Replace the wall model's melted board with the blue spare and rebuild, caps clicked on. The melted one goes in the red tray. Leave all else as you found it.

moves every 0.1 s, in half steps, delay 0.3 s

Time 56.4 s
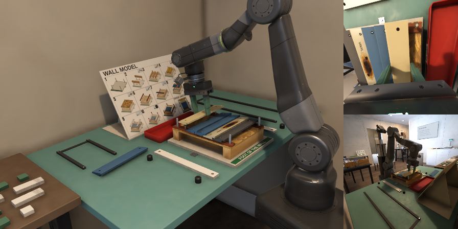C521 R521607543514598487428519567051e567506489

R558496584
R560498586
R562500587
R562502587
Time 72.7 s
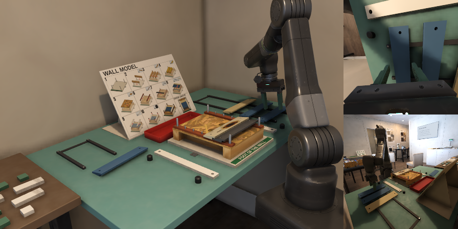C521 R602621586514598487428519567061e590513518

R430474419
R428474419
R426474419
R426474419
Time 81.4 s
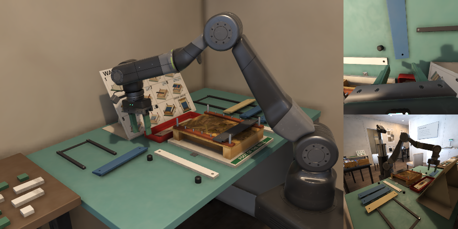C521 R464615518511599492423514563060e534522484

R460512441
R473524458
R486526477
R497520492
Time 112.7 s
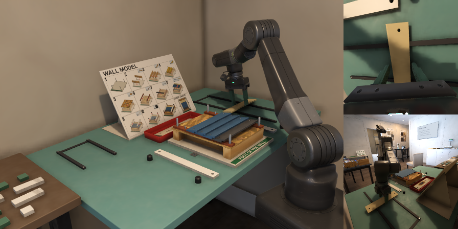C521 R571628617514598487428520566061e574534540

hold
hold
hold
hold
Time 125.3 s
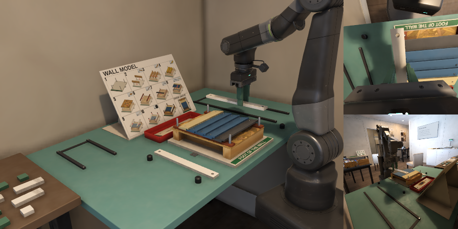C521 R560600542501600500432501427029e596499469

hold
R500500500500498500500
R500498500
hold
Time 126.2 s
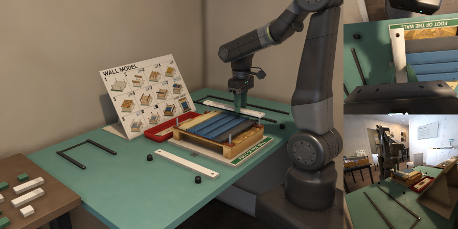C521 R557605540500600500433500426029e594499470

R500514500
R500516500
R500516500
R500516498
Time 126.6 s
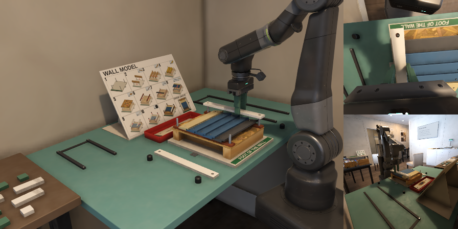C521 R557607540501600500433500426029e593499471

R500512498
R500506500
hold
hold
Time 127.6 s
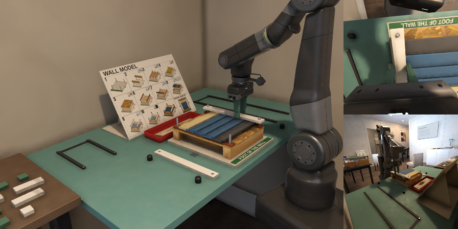C521 R557611540500600500433500426029e592499473

R502498498
R502486498
R498472496
R487462485
R474460468
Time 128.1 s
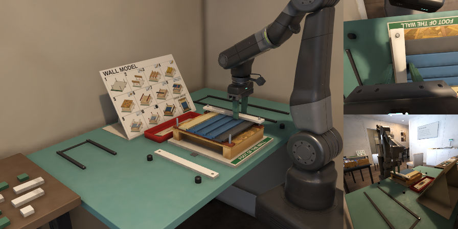C521 R557611540500600500433500426046e592499473

R458476449
R445500432
R437512421
R432514415
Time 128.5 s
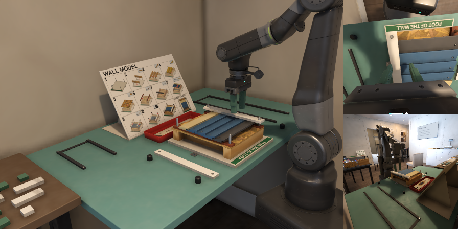C521 R554604537500600500433500426046e595499468

R430514415
R430514415
R430514415
R432514415
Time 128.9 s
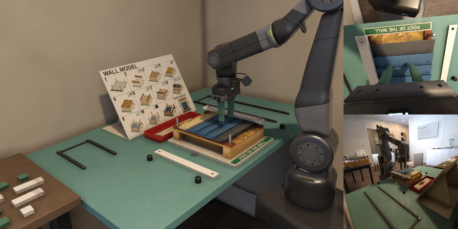C521 R539605518501600500433501426046e598499465

R434514417
R437516423
R443528432
R450540440
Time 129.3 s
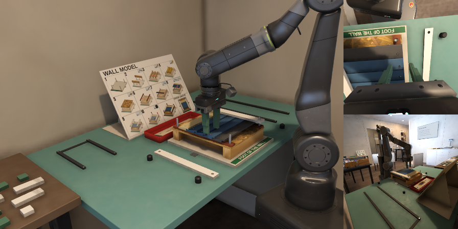C521 R524608500501600501433501426046e594499466

R458548449
R465546457
R480538475500500502500
R493526491
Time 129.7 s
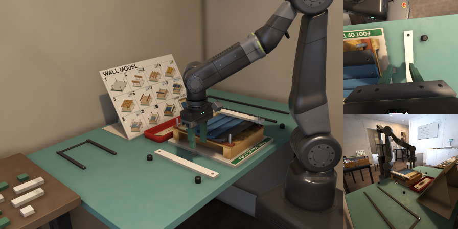C521 R512615486501600500433501426046e584500466

R500514500
hold
hold
hold
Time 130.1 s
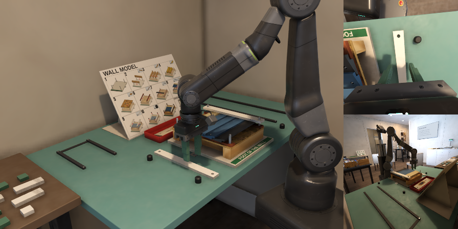C521 R508622481500600501433501426046e575501464

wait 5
R502510500
R502522500
R502532500498502500500
R502536500
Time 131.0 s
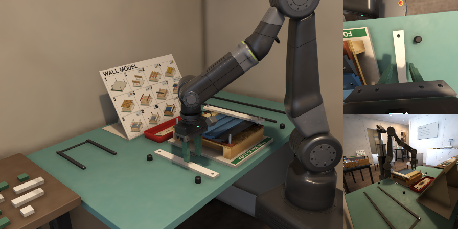C521 R508622481500600500433500426046e575501465

R502528500500500500500
R500514500500500500460
R502506500500500502460
R502502502500500502460
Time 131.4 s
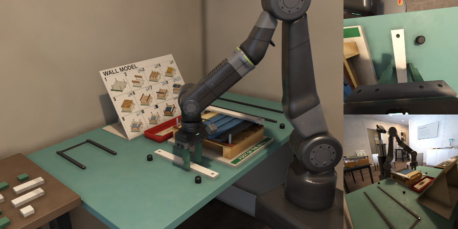C521 R508630481500600500432500427046e570503465

hold
hold
R502500500500500500471
hold
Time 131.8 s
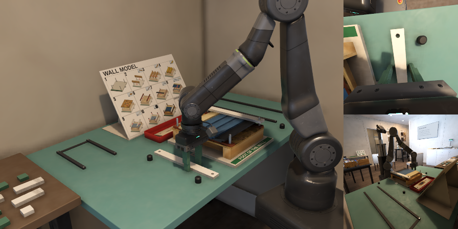C521 R508631481499600500432499427038e568503465

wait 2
R502488502
R506472504
R515452519
R524436534
R531422544
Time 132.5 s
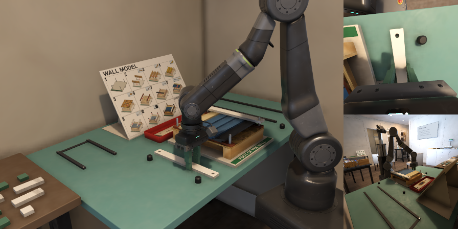C521 R508630481500600500432500427029e569503465

R535416549
R537418549
R535422549
R533440548
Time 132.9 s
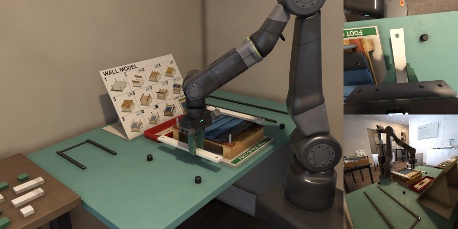C521 R513617487499600499432499427029e582500466

R531464546
R529498542
R526522534
R515530521
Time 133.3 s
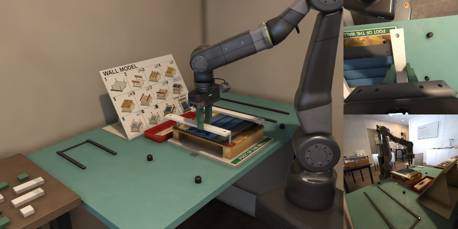C521 R520601498499600499432499427029e595499465

R505524508
hold
hold
hold
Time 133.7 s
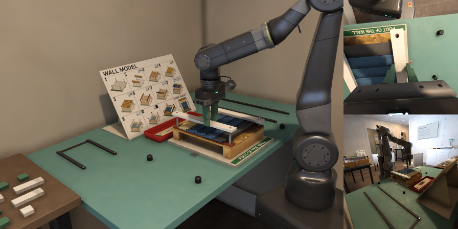C521 R525604505500600499432499427029e595499466

R500500500
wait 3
R500504498
R500508498
R500510500
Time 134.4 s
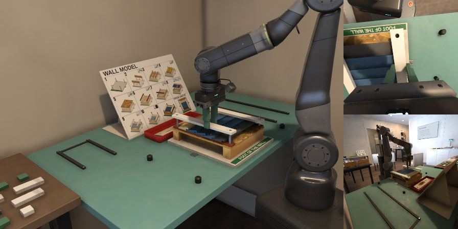C521 R525605505500600500432499427029e594499466

R500514500
R500516500
R500516500
R500514500
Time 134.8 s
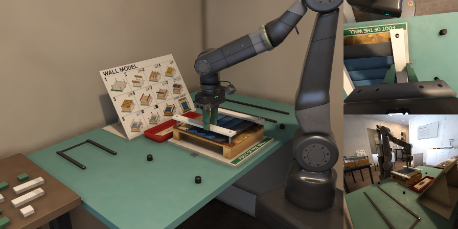C521 R525607505500600500432499427029e593499466

R502512500
R502508500
hold
hold
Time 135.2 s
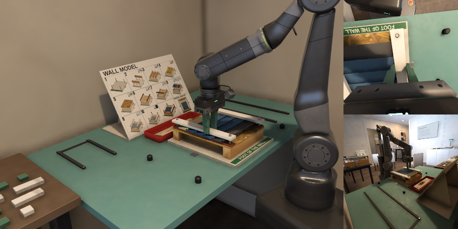C521 R525611505500600500432499427029e591499467

R500500500
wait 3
R502500500500500500517
hold
hold
R500500500
hold
hold
R502494500
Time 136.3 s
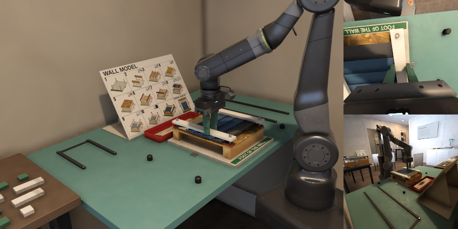C521 R525611505500600500432499427029e591499467

R502484500
R498474496500498500500
R495462482500494500500
R490464465500492500494
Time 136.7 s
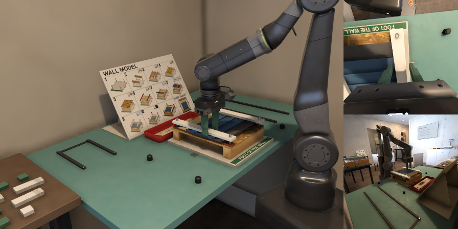C521 R525611505500600500432500427046e591499467

R486486449500488500500
R481512432500482500500
R476528420500480500500
R474536412498478500500
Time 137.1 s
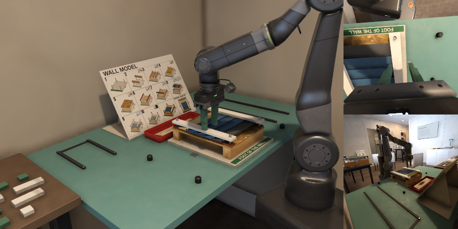C521 R524604501500600500435500424046e596499465

R474538410498476500500
R474538410498476500500
R474538412498478502500
R478538420500480502500
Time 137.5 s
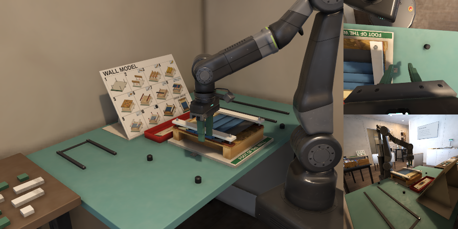C521 R519609484500600500446500416040e593499465

R482536437500484500500
R489534457498490500500
R493528481
R498518496
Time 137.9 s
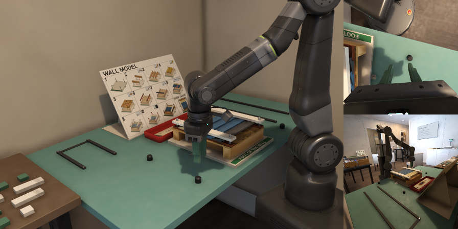C521 R513617466500600501461501408040e585500462

R502508500
R502502500
hold
hold
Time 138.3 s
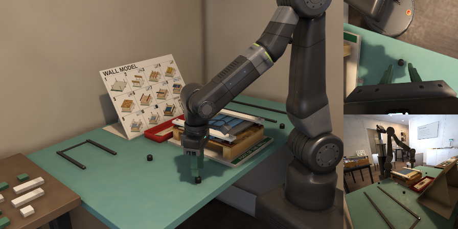C521 R512623460500600500465500406040e579501460

hold
R502508500500498500500
R502518500
R500526500
R500530500
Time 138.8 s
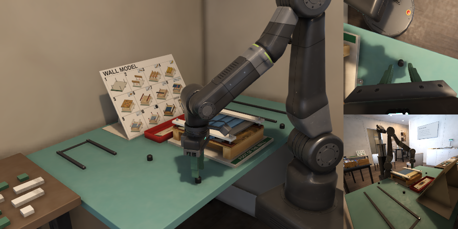C521 R512623460500600500465500406040e578501459

R502524500
R502514500500500500460
hold
R502502502
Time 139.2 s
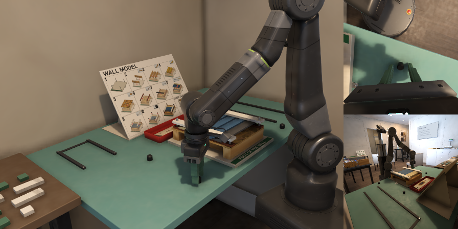C521 R512629459500600500466500406040e574502458

hold
hold
hold
hold
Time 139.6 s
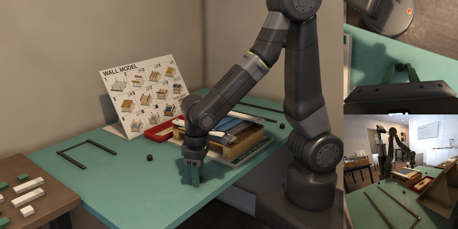C521 R512631460500600500466500406023e572502458

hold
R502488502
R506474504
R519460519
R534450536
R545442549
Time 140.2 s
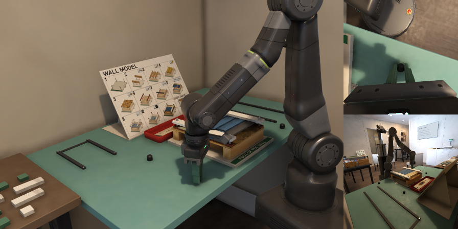C521 R512629460500600500466500406018e573502458

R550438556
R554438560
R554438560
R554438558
